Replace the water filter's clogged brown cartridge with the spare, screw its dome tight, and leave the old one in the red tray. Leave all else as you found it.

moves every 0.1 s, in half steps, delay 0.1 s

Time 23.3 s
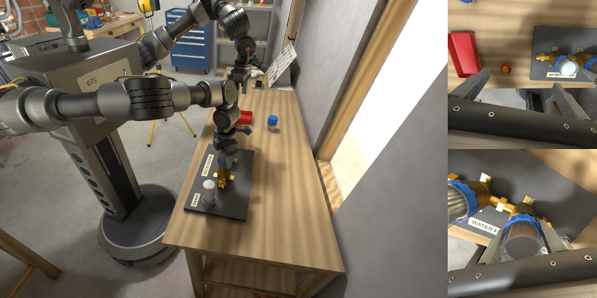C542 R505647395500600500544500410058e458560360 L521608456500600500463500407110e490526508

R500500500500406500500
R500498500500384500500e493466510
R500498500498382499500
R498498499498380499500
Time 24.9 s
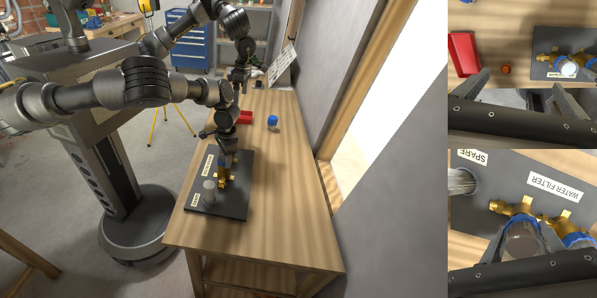C542 R505647395500600500444500583057e456552363 L521608456500600500463500407110e490526508

R500494500501382498500e500498496
R500494500501382498500e500498496
R500494500500382500500e499498497
R500494500500380500500e498494499
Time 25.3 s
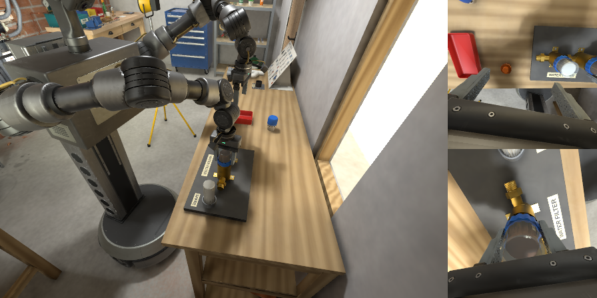C542 R505647395500600499401500511057e456552363 L521608456500600500463500407110e490526508

R500494500500388500500
R500494500500428500500
R498496499500474500500
hold
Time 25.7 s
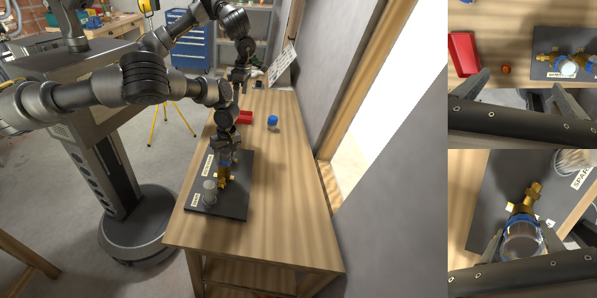C542 R505646395501600500414500449057e455550364 L521608456500600500463500407110e490526508

hold
R500494500
R499484502
R497466501
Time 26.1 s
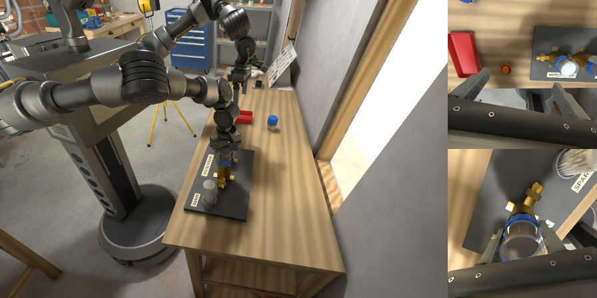C542 R505645395500600500414500449057e455549364 L521608456500600500463500407110e490526508

R498450499
R499434497
R499426497 L499500497500500500466
R495428487500502500500 L495504487500504500500
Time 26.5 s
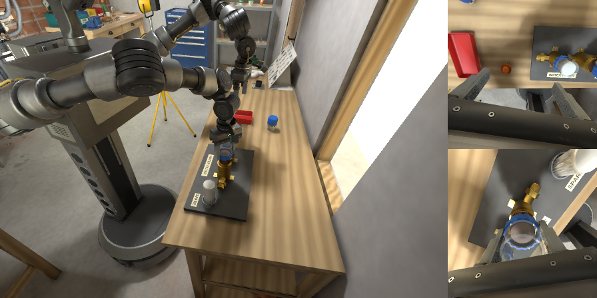C542 R505634395501600500414500449057e452540364 L521608456500600500463500407110e490526508

R490438467500506500500 L491510470500508500500
R483462437502514501500 L486520442500514500500e511500453
R477484412502518501500 L479530415500520500500e516504431
R471498394502522501500 L474536398500524500500e518510416
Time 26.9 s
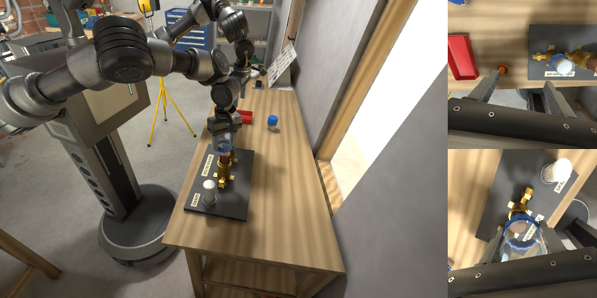C542 R503623389501600500412501453057e449534358 L519610450500600500458500409076e491526503

R470500392500522500500 L472536392500526500500
R471500394499522502500 L473536395500526500500
R471500399499522502500 L474536398500524500500
R471500399500522500500 L474538398498524499500e502520403
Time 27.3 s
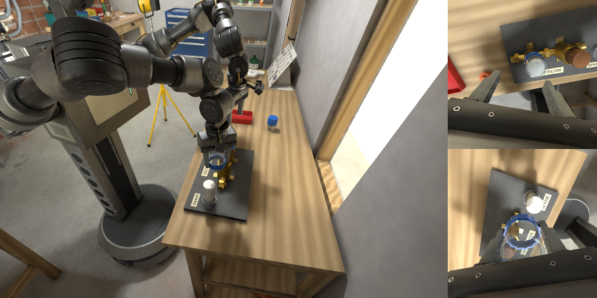C542 R496623363500600500405500470057e442532333 L513619425500600501440500420076e495531478

R471500394500522500500 L473538395498526499500e494520402
R470500392500522500500 L471536399500526500500e490524405
R469500394499522502500 L474532407500522500500e487526412
R470498396497524501500 L481524431498516499500e489520434
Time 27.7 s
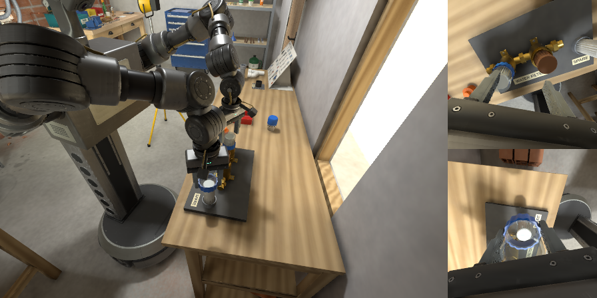C542 R491623344501600501401501483057e436531321 L508626406500600501428500431076e494534462

R471500399498522499500e458514435 L489514459498510499500
R471498399500522500500e458524430 L496506483498506499500
R472500397500522500500
R472500401500522500500 L500500500
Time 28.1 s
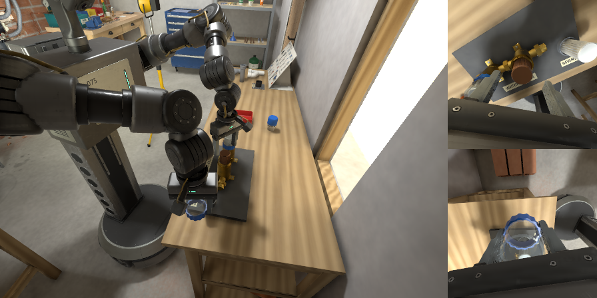C542 R484623319500600501400500502057e424535304 L505630395500600500422500437076e492537452

R475500411500520500500
R482500434497514501500
R489500460497508501500
R494498482
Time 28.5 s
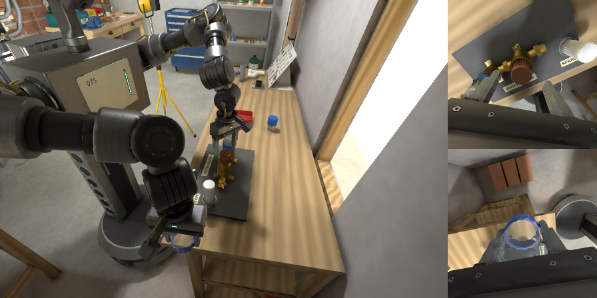C542 R479624302500600500401500515057e419536298 L505630395500600500422500437076e492537452

R498498495500502500500
hold
hold
L499510502500500500486
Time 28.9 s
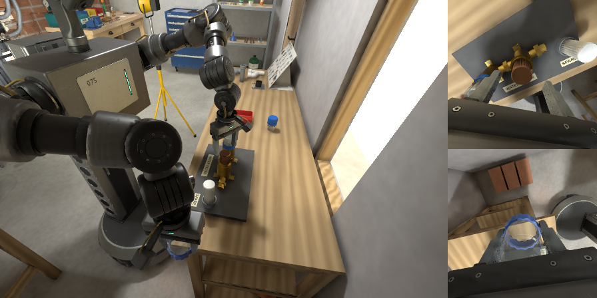C542 R479623301500600500401500516057e419536298 L505630395500600500422500437076e492537452

L500526504
L501546503
L500560500
L498552499
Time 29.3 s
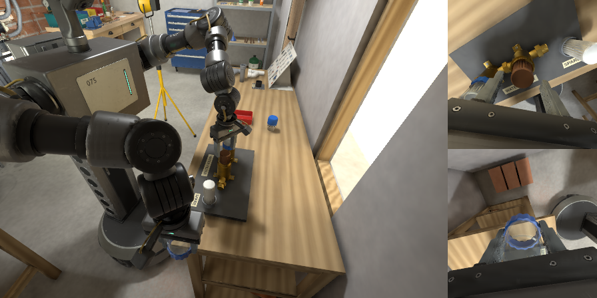C542 R479623301500600500401500516057e419536298 L505637396500600500422500437062e494543451

L500536500
L500516500
hold
hold
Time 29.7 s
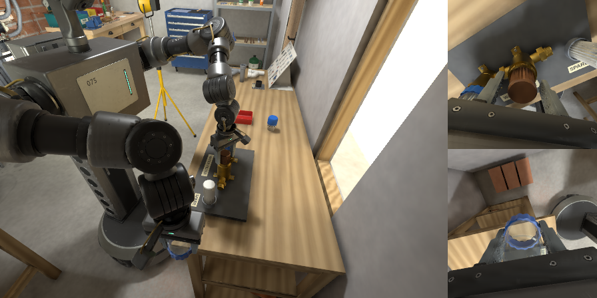C542 R479623301500600500401500516057e419536298 L505643395500600500422500437062e495546451

L499500502500500500473
hold
hold
hold
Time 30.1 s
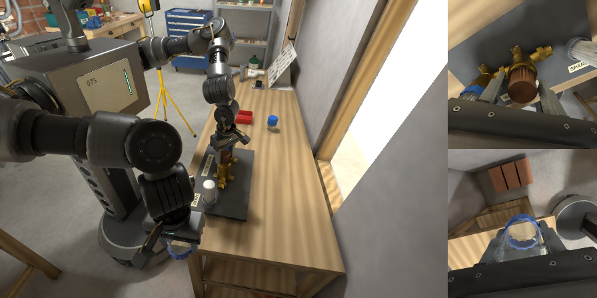C542 R479624301500600500401500516057e419536298 L505643396500600500422500437044e495546451

hold
hold
L500498500500500500493
L500498500500500500504
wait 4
L500488500
L500472500
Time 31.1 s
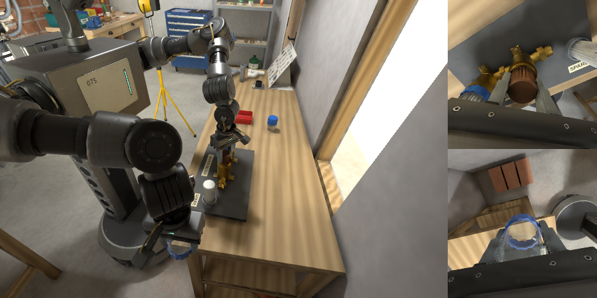C542 R479624301500600500401500516057e419536298 L505643396500600500422500437041e495546451

L498448499e487462505
L498426499e480448507
L499408502e476440510
L500404504e475440513
